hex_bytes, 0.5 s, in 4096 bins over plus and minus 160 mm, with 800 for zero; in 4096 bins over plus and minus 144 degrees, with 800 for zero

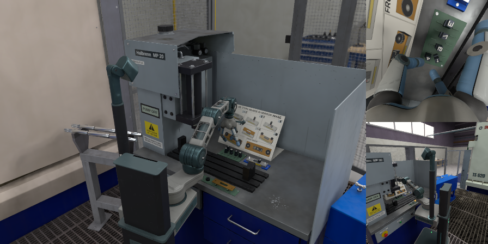R 271 946 1774, -1 100 -1, -92 -1 -38, 25, tips 0 -22 157, 124 0 138, 0 22 157, -124 0 138. Base. Camera 1034, -2 42 91, 100 4 0

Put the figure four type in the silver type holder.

7EC7FF8C78008017D6D87800800800800800800800800800800800800800800800
